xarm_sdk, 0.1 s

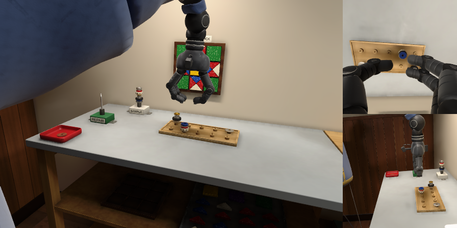R 741 -15 127, -2 4 -100, -35 94 4, 27, tips 0 -26 159, 15 24 160, -15 24 160. Camera 105 -457 331, 74 60 -31, 64 -77 3
arm.set_servo_cartesian([741.5, -15.4, 126.8, 177.6, -0.4, -159.8])
arm.set_gripper_position(152)
arm.move_thumb(0.0, -25.6, 158.7)
arm.move_index(15.2, 24.2, 160.4)
arm.move_middle(-15.2, 24.0, 160.4)

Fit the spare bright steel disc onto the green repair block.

arm.set_servo_cartesian([769.1, -42.6, 126.5, 178.1, -0.5, -160.1])
arm.move_thumb(0.0, -26.2, 158.7)
arm.move_index(15.2, 23.8, 160.4)
arm.move_middle(-15.2, 23.9, 160.5)
